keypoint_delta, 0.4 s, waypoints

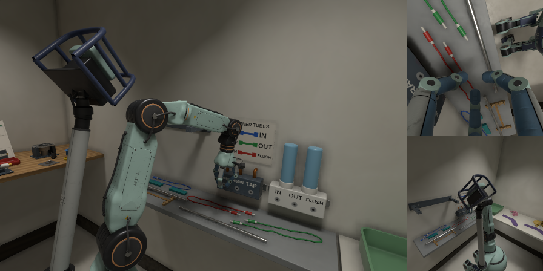R 94 370 807, -6 100 2, -99 -6 -16, 26, tips 0 -21 147, 18 11 146, -18 11 146. Base. Camera 542, 1 19 98, 100 -4 0

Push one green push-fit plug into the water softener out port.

R603602457505501497496500501t500500500i500500500m500500500 B500500500
